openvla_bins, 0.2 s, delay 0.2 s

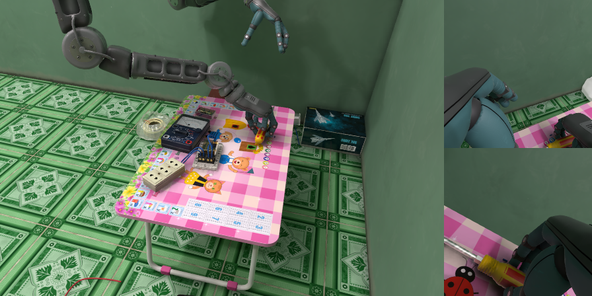R 123 -52 1065, 17 80 58, 93 6 -37, 21, tips 15 29 124, 24 65 126, 7 65 125, -10 42 56. L 126 -314 1058, -20 97 13, -93 -23 27, 96, tips 15 12 123, 21 -106 124, 4 -106 125, -13 -107 122. Base. Camera 924, 3 -79 -61

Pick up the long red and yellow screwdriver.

128 128 129 128 130 125 21 126 108 135 130 138 131 129 138 133 128 128 128 128 128 128 128 128 128 255 128 128 128 128 128 128 128 128 128 128 128 128 128 128 128
